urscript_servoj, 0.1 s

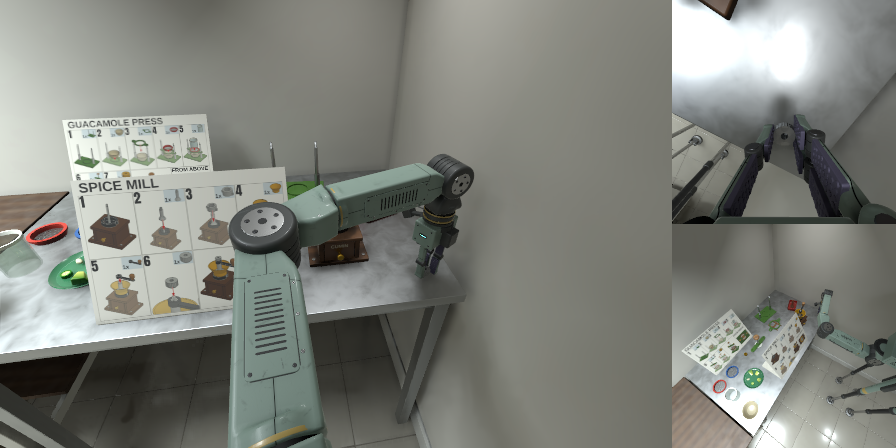R joints -14 97 88 87 83 92 -107, 719 -286 35, 1 0 -100, 55 -84 0, 24. Torso joints 617. Base. Head -7 37. Camera 243 -11 541, 80 -10 -60, -12 -99 0
servoj([-0.2365, 1.6992, 1.5376, 1.5140, 1.4496, 1.6079, -1.8607])
rq_move(204)
set_torso([0.617])
set_base([0.000, 0.000, 0.0000])
set_head([-0.1225, 0.6380])

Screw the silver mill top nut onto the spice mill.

servoj([-0.2326, 1.7417, 1.4810, 1.4748, 1.4057, 1.6760, -1.9508])
rq_move(226)
set_base([0.000, 0.000, 0.0002])
